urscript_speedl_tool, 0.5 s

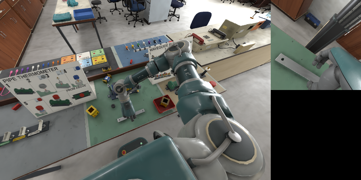R -29 609 194, 0 100 0, 37 0 -93, 40, tips 15 19 124, 23 74 125, 6 74 125, -10 40 66, -22 39 60. Base. Head -24 57. Camera 653, 0 84 54, 100 0 0

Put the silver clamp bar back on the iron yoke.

speedl(in_tool([0.001, 0.001, 0.053, 0.00, 0.00, 0.00]), a=5)
rq_move(148)
set_thumb([0.000, 0.000, 0.000])
set_index([0.000, 0.000, 0.000])
set_middle([0.000, 0.000, 0.000])
set_ring([0.000, 0.000, 0.000])
set_little([0.000, 0.000, 0.000])
set_base([0.000, 0.000, 0.000])
set_head([0.00, 0.00])
